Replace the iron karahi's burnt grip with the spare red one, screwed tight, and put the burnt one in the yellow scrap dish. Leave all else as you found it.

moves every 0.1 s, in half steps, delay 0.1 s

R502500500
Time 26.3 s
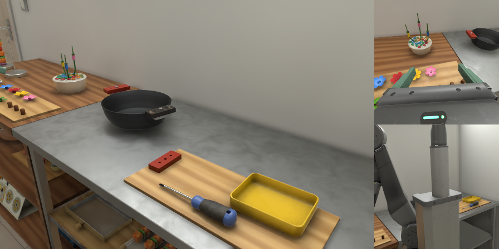C524 R327575532573548549561488421110e299466468

B500496497
B501484489
B503469479
B504455469
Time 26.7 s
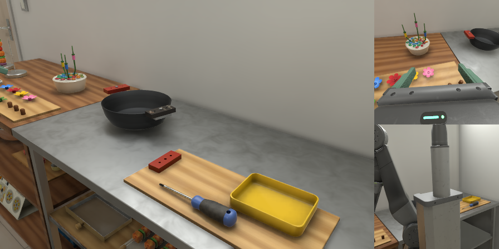C524 R332576529574547547559487420110e301466467

B504446463
B504441460
B504442460
B503448463
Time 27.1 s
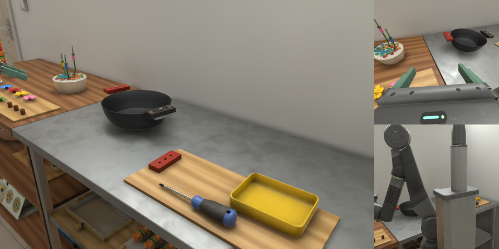C524 R357575513578548540551488415110e322466453

B503458470
B502471480
B501486490
B502492494
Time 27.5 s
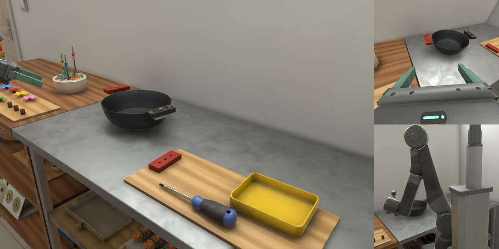C524 R380575495581548533543488411110e339466439

B506484488
B510468478
B513454468
R507498493 B515446462
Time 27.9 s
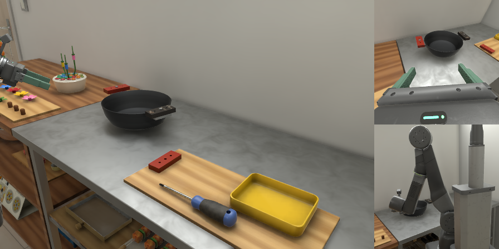C524 R391576487583547529539488409110e346466434

B516443460
B516445461
B514451465
B511461472
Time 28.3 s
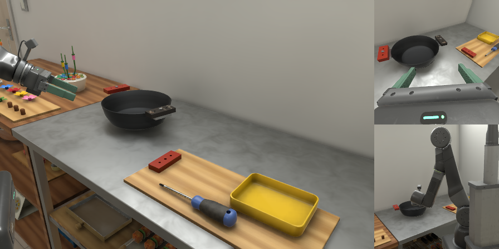C524 R421575463586548519528488405110e369466416

B507474481
B504488491
B504492493
B510484486
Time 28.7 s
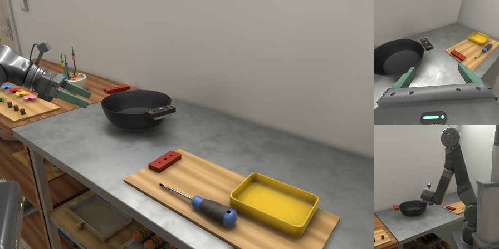C524 R431575452587548515523488403110e380466406

B517469476
B523457467
B526449461
B528447459
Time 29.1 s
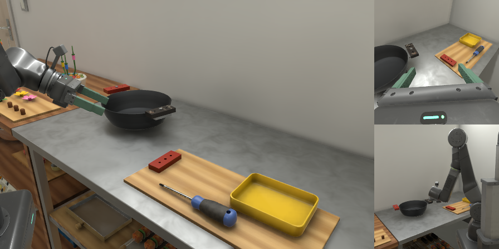C524 R450575437588547508515488402110e392466396

B527449461
B523456465
B518466472
B512478482
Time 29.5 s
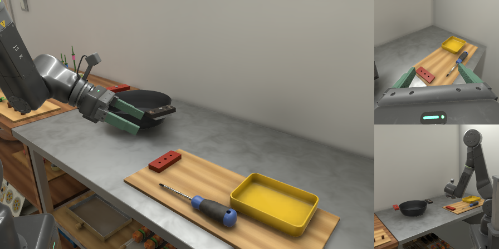C524 R475576412588548498505488401110e413466378

B506490492
B506492493
B514484485
B525471474
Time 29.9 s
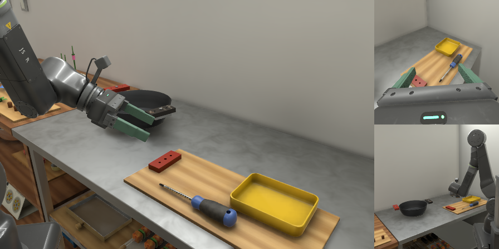C524 R481575405588547495501488401110e420466371

B533461466
B537456461
B538455460
B535457462
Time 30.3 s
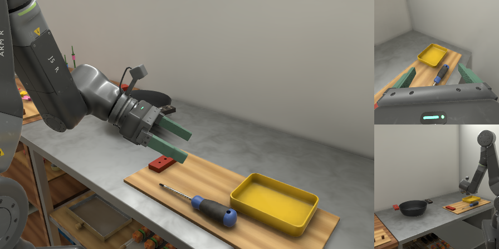C524 R505575381587548486491488401110e438466356

B530463467
B523472474
B514484485
hold
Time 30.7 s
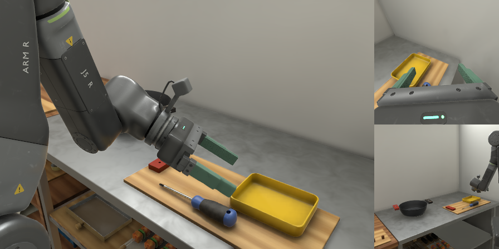C524 R523576359585548479482488402110e455466338

hold
hold
hold
hold
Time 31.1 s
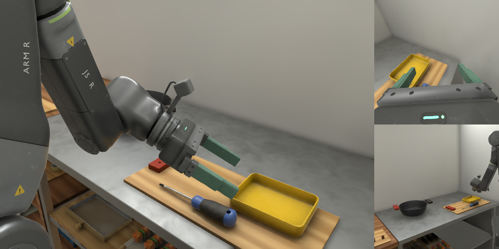C524 R522575359585547478482488402110e457466337

hold
hold
R505502495508518499500
R508506490516540497500
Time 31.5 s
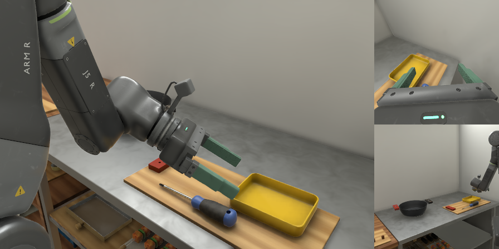C524 R523575359585548477481488403110e457466337

R508510488520556496500
R501514486522566498500
R496518487524572498500
R492520489522574498500
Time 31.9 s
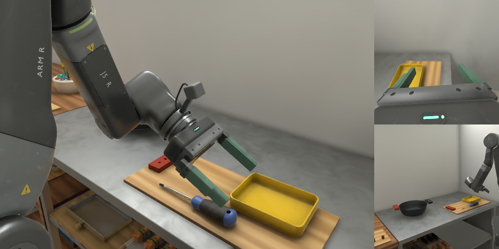C524 R524578356570552451441503419110e459469345

R490518490520574498500
R490516490520574498460
R491516494520574498460
R491516498518574501460
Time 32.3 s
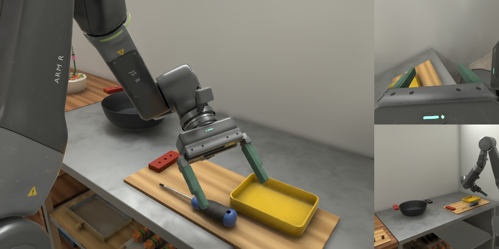C524 R522582355538560430408514463110e465473353

R490516500519572503460
R490514502519572503460
R490514502518572501500
R491514506519572503500
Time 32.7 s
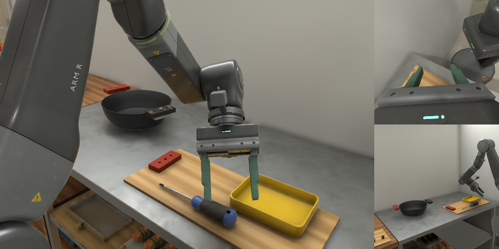C524 R520585355497571429403514518070e474477355

R491514508517572503500
R492514510517572503500
R492512512515574505500
R494512513515574505500
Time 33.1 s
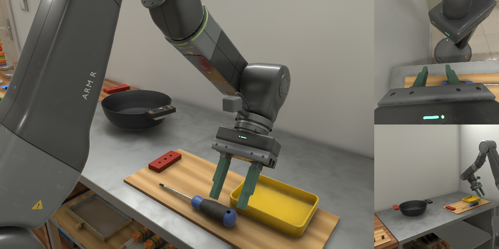C524 R518589357462578450426507566045e483479351

R499510514516572507500
R499508516514572508500
R501508516514572508500
R503506518514572510500
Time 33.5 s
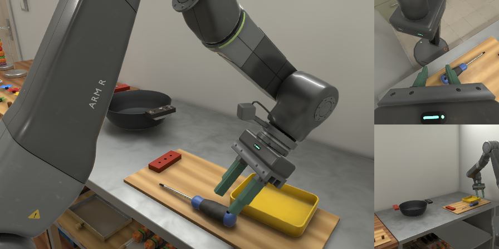C524 R518591361440579485471496596045e492480345

R505506517514572510500
R508506519514572510500
R510504519512572512500
R511504518512570512500
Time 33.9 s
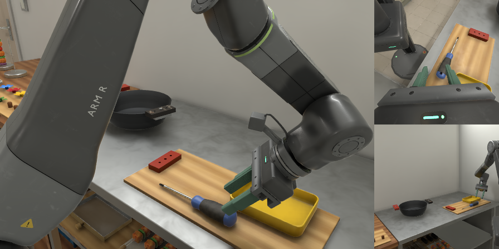C524 R520593365437573527524486596045e497479336

R510502512510558510500
R510500508508544509500
R505500505503526506500
R500500502502512502500
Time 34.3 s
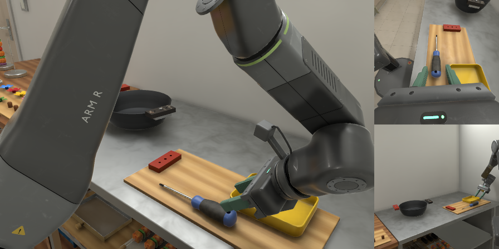C524 R523593368448566554560484578045e499478328

hold
hold
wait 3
R496496499
hold
